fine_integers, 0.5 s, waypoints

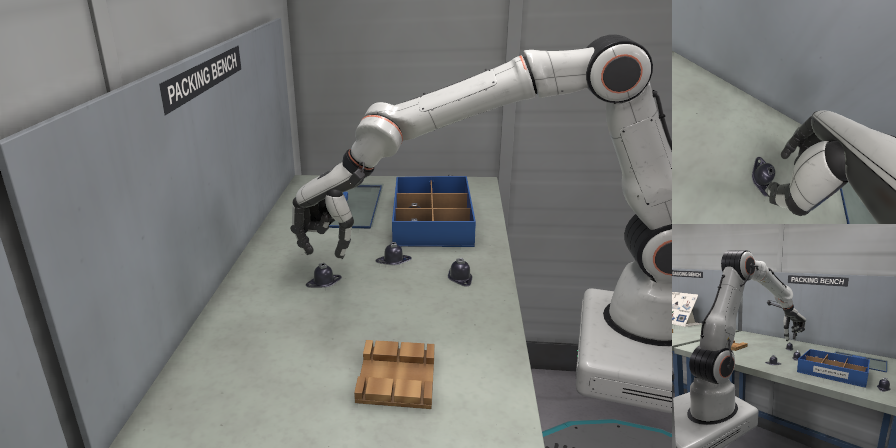R 707 147 78, -1 -1 -100, 100 2 -1, 29, tips 21 31 176, 22 102 178, 9 62 105, -14 57 93, -30 56 85. Base. Camera 218 1177 655, 37 -83 -42, -92 -38 -6
70733,14745,7846,-21970,-22447,232,2919,2128,3119,17631,2154,10163,17775,878,6173,10523,-1390,5709,9341,-2998,5568,8460,0,0,0

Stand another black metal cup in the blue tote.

71103,15396,7335,-21760,-22707,63,2904,2125,3074,17632,2137,10091,17765,865,6174,10537,-1396,5710,9355,-3044,5623,8375,20,-15,1
